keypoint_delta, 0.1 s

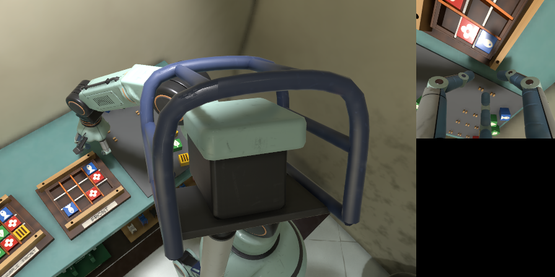R -229 1043 571, 0 100 0, -67 0 74, 48, tips 0 -32 146, 28 16 146, -28 16 146. Base. Camera 1132, 11 85 51, 99 -12 0

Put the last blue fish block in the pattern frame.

R496500559502500496497499504t500500500i500500500m500500500 B500500500
